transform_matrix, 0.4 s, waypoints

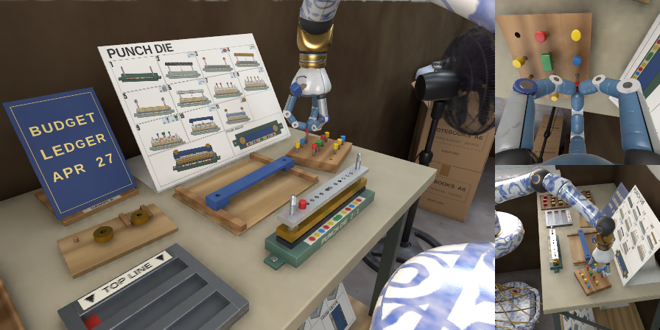R 586 -307 859, 0 0 -100, 97 -25 0, 5, tips 0 -11 132, 9 5 132, -9 5 132. Base. Camera 158 301 1126, 65 -61 -44, -69 -72 -2
matrix: 0.252 0.968 0.001 0.586 0.968 -0.252 0.003 -0.307 0.003 0.000 -1.000 0.859; gripper: 0.005; thumb: 0.000 -0.011 0.132; index: 0.009 0.005 0.132; middle: -0.009 0.005 0.132
base: 0.000 0.000 0.000

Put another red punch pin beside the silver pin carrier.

matrix: 0.252 0.968 0.000 0.565 0.968 -0.252 0.003 -0.280 0.003 -0.001 -1.000 0.919; gripper: 0.000; thumb: 0.000 -0.008 0.131; index: 0.005 0.003 0.129; middle: -0.005 0.003 0.129
